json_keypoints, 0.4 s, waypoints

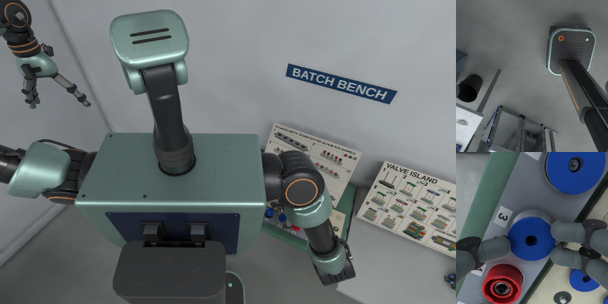R 284 -350 842, 0 8 -100, 100 5 0, 31, tips 0 -26 130, 12 22 131, -12 22 131. L 339 391 1446, 0 0 -100, 0 -100 0, 126, tips 0 75 145, 12 -74 147, -12 -74 147. Base. Camera -235 -92 1882, 66 0 -75, 0 -100 1
{"right": {"points": [284.6, -359.4, 961.8, 258.5, -351.1, 842.2, 309.4, -348.4, 842.1], "thumb": [0.0, -25.7, 130.1], "index": [11.5, 22.4, 131.1], "middle": [-11.5, 22.2, 130.8]}, "left": {"points": [339.3, 391.2, 1566.1, 339.0, 318.0, 1446.2, 339.1, 464.1, 1446.1], "thumb": [0.0, 75.2, 145.4], "index": [11.5, -74.1, 146.5], "middle": [-11.5, -74.1, 146.5]}, "base": [0.0, 0.0, 0.000]}

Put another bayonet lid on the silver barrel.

{"right": {"points": [283.9, -359.3, 959.2, 265.4, -350.3, 839.6, 302.1, -349.3, 839.6], "thumb": [0.0, -9.3, 120.9], "index": [11.5, 8.6, 124.5], "middle": [-11.5, 9.0, 125.2]}, "left": {"points": [338.3, 392.3, 1566.1, 338.1, 319.1, 1446.1, 338.2, 465.2, 1446.0]}, "base": [0.1, 0.3, 0.001]}
